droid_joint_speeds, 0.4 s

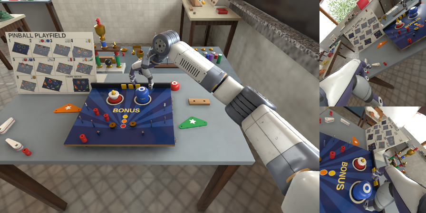R joints 71 21 -54 70 67 -73 -9, 691 -66 930, 1 0 -100, 68 74 1, 67, tips 15 5 124, 24 88 125, 6 88 125, -10 41 66, -21 39 59. L joints -26 67 59 128 82 -91 13, 377 442 1006, 0 0 -100, -99 10 0, 72, tips 15 13 123, 15 -106 124, 6 -43 75, -10 -40 66, -22 -39 59. Torso joints 619. Base. Head -13 44. Camera 130 -18 1334, 70 -16 -70, -22 -98 0

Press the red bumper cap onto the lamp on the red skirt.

[0.10, 0.09, 0.03, -0.14, -0.21, -0.02, 0.39, 0.29, 0.000, 0.000, 0.000, 0.000, 0.000, 0.000, 0.000, 0.000, 0.000, 0.000, -0.003, 0.001, 0.000, 0.000, 0.000, 0.00, 0.00, 0.00, 0.00, 0.00, 0.00, 0.00, 0.25, 0.000, 0.000, 0.000, 0.000, 0.000, 0.000, 0.000, 0.000, 0.000, 0.000, 0.000, 0.000, 0.000, 0.000, 0.000, 0.001, 0.000, 0.000, 0.000, 0.00, 0.00]
